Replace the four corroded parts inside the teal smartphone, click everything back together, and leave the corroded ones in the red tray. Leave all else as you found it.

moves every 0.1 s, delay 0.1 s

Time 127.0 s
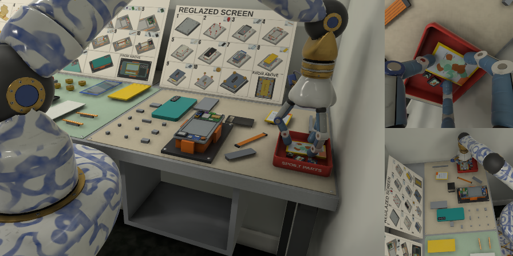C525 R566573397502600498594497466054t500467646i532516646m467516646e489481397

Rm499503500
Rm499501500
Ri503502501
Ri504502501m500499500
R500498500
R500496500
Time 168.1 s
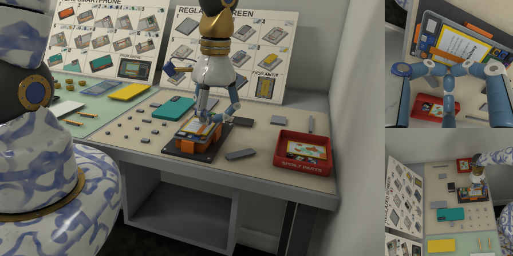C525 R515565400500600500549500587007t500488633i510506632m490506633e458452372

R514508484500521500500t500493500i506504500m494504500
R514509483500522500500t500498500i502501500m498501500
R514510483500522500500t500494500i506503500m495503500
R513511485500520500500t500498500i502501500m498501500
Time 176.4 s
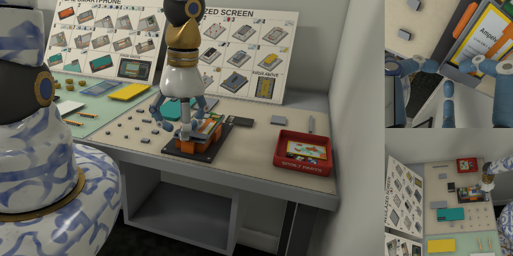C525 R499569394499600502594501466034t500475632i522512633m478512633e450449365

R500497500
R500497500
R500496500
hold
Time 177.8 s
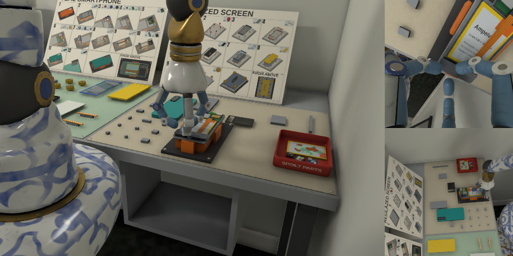C525 R500567394499600502594501466022t500481633i517510632m483510633e449448363

R505500498t500504500i496498500m504497500
R505500498t500504500i496498500m504498500
R505501498t500504500i496497500m505498500
R504502499500501500500t500504500i496497500m505498500
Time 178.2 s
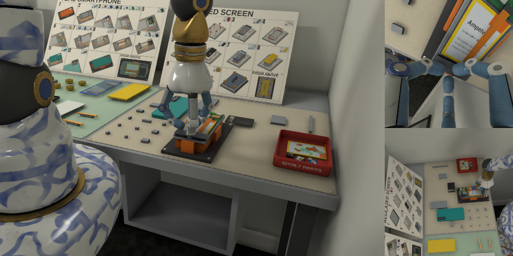C525 R503567393500600501594500466012t500485632i512507632m488507633e450449364

R503502500t500504500i496497500m505498500
R502502500t500504500i496498500m505497500
Rt500505500i496498500m504497500
R500502500t500505500i495498500m503498500
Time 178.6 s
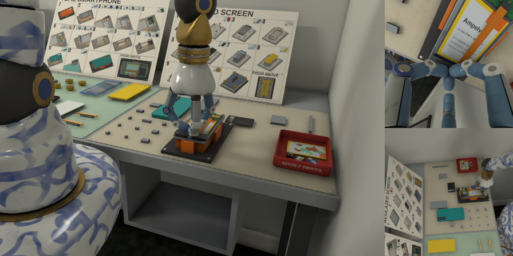C525 R504568393500600501594500466002t500490632i508504633m493504633e451449366

R500503500t500505500m503498499
R500503500t500503498i496498497m505497496
R500504500i495497496m506497496
R500505500499500500500t500503497
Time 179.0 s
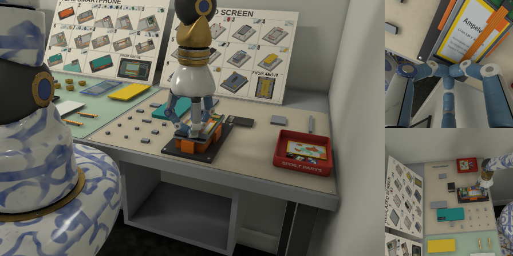C525 R504568393500600501594500466000t500493634i507504634m494504634e451449367

R500506500t500503498m506497497
R500508500
R500509500t500505498i493497496m508496496
R500500500
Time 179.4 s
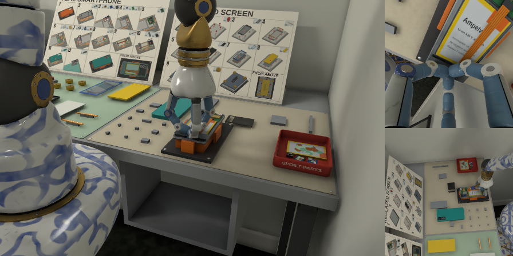C525 R504569393501600500594500466000t500492632i507503633m494503633e451449368

hold
hold
hold
hold
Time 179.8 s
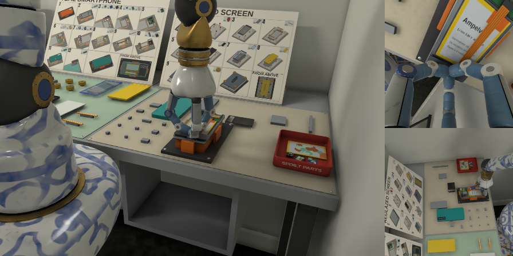C525 R504569393500600500594500466000t500493633i507504633m495503634e451450368

hold
R499496500
R499490500t500503498i495497497m505497497
R500483499
R500481499t500502498m504497496
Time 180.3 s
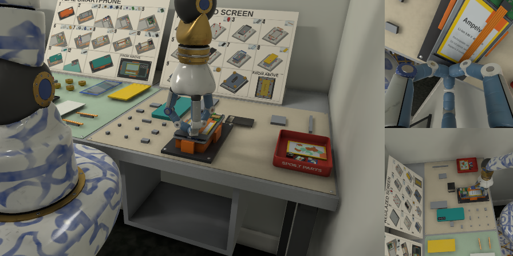C525 R504567393500600500594500466000t500493633i507504633m495503634e450449366

R500487500m504498496
hold
Ri495498497
hold
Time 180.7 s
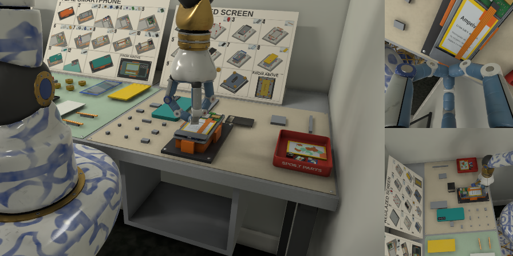C525 R504561393500600500594500466000t500492633i507503633m494503634e449448360

Rm504498497
Rt500494505i503502504m497503504
Rt500475515i525514516m475515516
Rt500448517i544525518m451529517
Rt500438510i557533510m446531511
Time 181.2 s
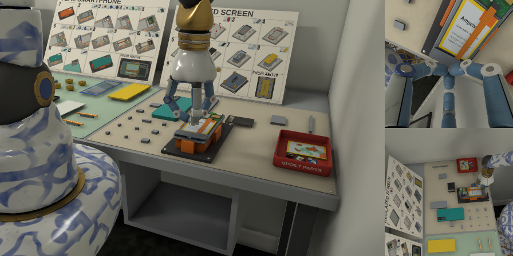C525 R504561393500600500594500466010t500486639i511506639m490507639e449448360

Rt500455501i540523501m458524500
Rt500474496i526516494m474514494
Rt500488496
Rt500493498
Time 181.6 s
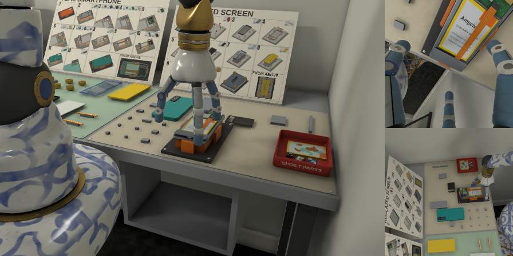C525 R504561393500600500594500466133t500425649i565537649m435538649e449448360

Ri503502499
hold
Rt500502500i499499500m502499500
R501499501
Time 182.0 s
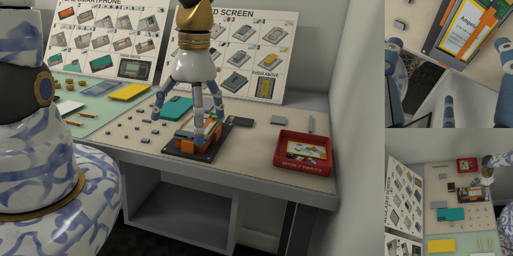C525 R504561393500600500594500466142t500418647i571541646m429541647e449448360

R502498503500499500500t500503500i498499500
R504498505500496500500i498499501m501499501
R506498507500492500500t500505501i493496502m506496502
R508498510500489500500t500504500i496498500m504498500
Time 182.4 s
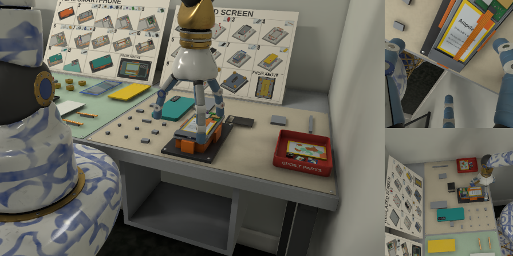C525 R505561394500600500595500468142t500421647i569540647m431540647e449448361

R510499512501486501500t500504500m502499499
R512500514501484501500i499499498m501500498
R513500516500481500500t500502499i498499499m502499499
R514500517500479500500t500502500i497498500m503498500
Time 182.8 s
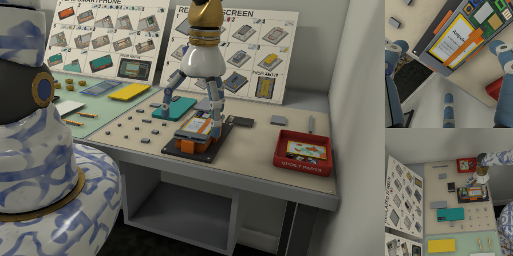C525 R509560399499600501599501488132t500426647i564537647m435537647e451450369

R515500518500477501500t500503500i496498500m504497500
R516501519500476501500t500504500i496497500m504497500
R516501519501475501500t500506500i496498500m504498500
R516502519501475501500t500503500i496498500m504498500
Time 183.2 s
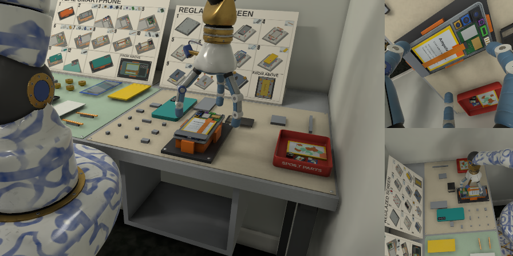C525 R516560407498600499597502523123t500429647i560535647m440535647e456453378

R517503520500475500500t500504500i496498500m504498500
R517504520500475500500t500507500i496498500m504498500
R517504519500475500500t500505500i496497500m504498500
R516505518500476500500t500507500i496497500m504498500
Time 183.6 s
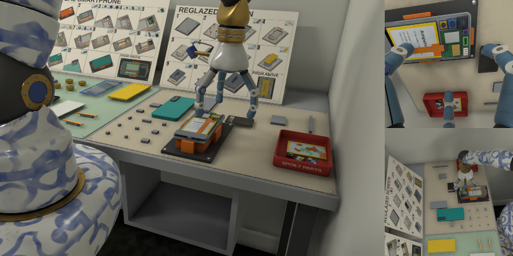C525 R523562416497600498581503559113t500435647i555532647m444532647e463458385

R515506518500478500500t500503500i496497500m504497500
R513507516500480500500t500506500i495498500m504497500
R512508515500481500500t500502500i495498500m504497500
R510509513500484500500t500506500i495498500m505498500
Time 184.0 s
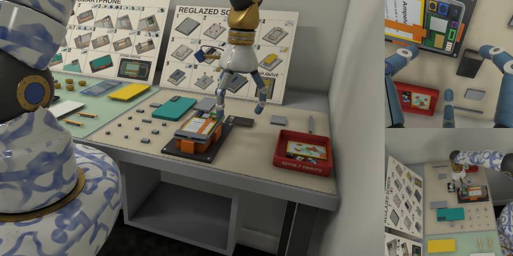C525 R530564424497600496556505583101t500441647i551529647m448530647e469463391

R508510510500487500500t500503500i496497500m505498500
R506510506500490500500t500507500i496497500m505498500
R504509504501493500500t500503500i496497500m504497500
R502507502t500506500i496497500m504497500
